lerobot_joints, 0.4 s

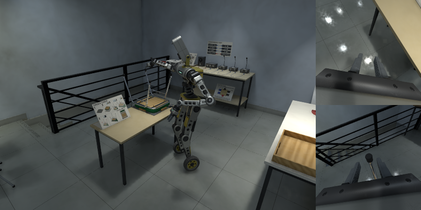R joints -44 67 67 75 -148 56 42, 256 -859 1115, 26 -82 -50, -95 -30 0, 48. L joints -22 54 -20 128 -164 56 41, 328 267 820, 52 -7 -85, -14 -99 0, 34. Torso joints 474. Base. Camera 933 1856 1720, -27 -88 -40, -96 29 0
{"right_j1.pos": -44.0, "right_j2.pos": 67.5, "right_j3.pos": 67.2, "right_j4.pos": 75.0, "right_j5.pos": -148.5, "right_j6.pos": 56.5, "right_j7.pos": 42.1, "right_grip.pos": 44, "left_j1.pos": -22.2, "left_j2.pos": 54.5, "left_j3.pos": -19.5, "left_j4.pos": 128.2, "left_j5.pos": -164.3, "left_j6.pos": 56.1, "left_j7.pos": 41.2, "left_grip.pos": 31, "t1.pos": 474.0, "forward.pos": 0.0, "left.pos": 0.0, "turn_left.pos": 0.0}

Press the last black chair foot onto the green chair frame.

{"right_j1.pos": -45.3, "right_j2.pos": 57.9, "right_j3.pos": 74.5, "right_j4.pos": 96.8, "right_j5.pos": -152.0, "right_j6.pos": 70.4, "right_j7.pos": 43.1, "right_grip.pos": 44, "left_j1.pos": -22.1, "left_j2.pos": 54.4, "left_j3.pos": -19.6, "left_j4.pos": 128.2, "left_j5.pos": -164.3, "left_j6.pos": 56.1, "left_j7.pos": 41.2, "left_grip.pos": 31, "t1.pos": 474.0, "forward.pos": 0.0, "left.pos": 0.1, "turn_left.pos": 0.0}
